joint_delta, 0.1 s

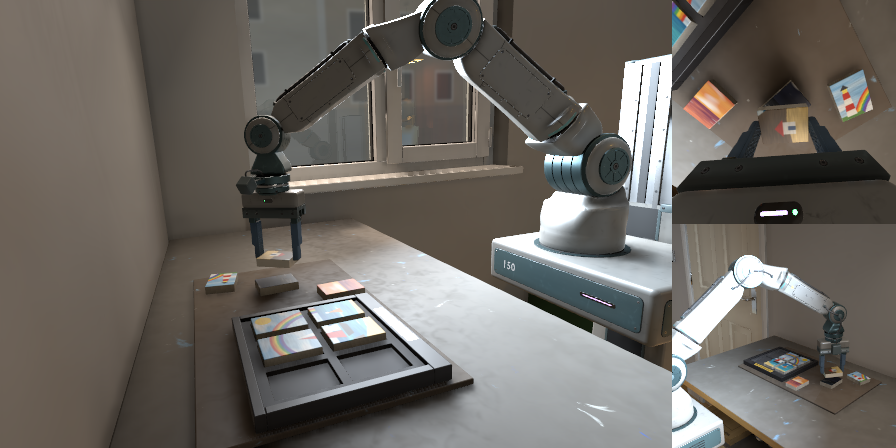R joints 4 45 -21 81 17 57 -84, 635 -170 77, 0 -1 -100, 83 -56 0, 67. Torso joints 506. Base. Camera 757 583 291, -30 -93 -21, -95 32 -5

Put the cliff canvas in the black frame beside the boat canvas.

R458489478528516490611497 B500500500
